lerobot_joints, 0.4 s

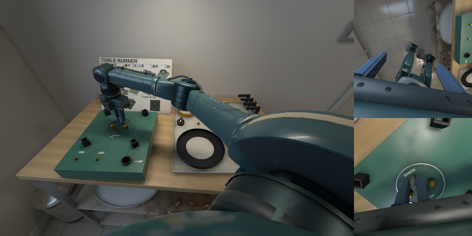R joints 80 19 -72 54 74 -96 98, 608 -164 945, 1 1 -100, -90 -43 -1, 15. L joints 155 57 -116 116 -47 104 -104, 309 251 1211, 0 0 -100, 34 -94 0, 110. Torso joints 397. Base. Head -41 40. Camera 94 -56 1334, 58 -50 -64, -65 -76 0
{"right_j1.pos": 80.1, "right_j2.pos": 19.0, "right_j3.pos": -72.1, "right_j4.pos": 54.5, "right_j5.pos": 73.9, "right_j6.pos": -95.7, "right_j7.pos": 97.7, "right_grip.pos": 14, "left_j1.pos": 155.4, "left_j2.pos": 57.3, "left_j3.pos": -116.2, "left_j4.pos": 115.8, "left_j5.pos": -47.4, "left_j6.pos": 103.8, "left_j7.pos": -104.5, "left_grip.pos": 100, "t1.pos": 396.6, "forward.pos": 0.0, "left.pos": 0.0, "turn_left.pos": 0.0, "pan.pos": -40.9, "tilt.pos": 39.9}

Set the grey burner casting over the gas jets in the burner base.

{"right_j1.pos": 81.1, "right_j2.pos": 19.0, "right_j3.pos": -71.6, "right_j4.pos": 54.6, "right_j5.pos": 74.2, "right_j6.pos": -97.0, "right_j7.pos": 97.8, "right_grip.pos": 20, "left_j1.pos": 155.3, "left_j2.pos": 57.4, "left_j3.pos": -116.2, "left_j4.pos": 115.9, "left_j5.pos": -47.5, "left_j6.pos": 103.8, "left_j7.pos": -104.4, "left_grip.pos": 100, "t1.pos": 396.9, "forward.pos": -0.1, "left.pos": 0.0, "turn_left.pos": 0.0, "pan.pos": -40.9, "tilt.pos": 39.9}
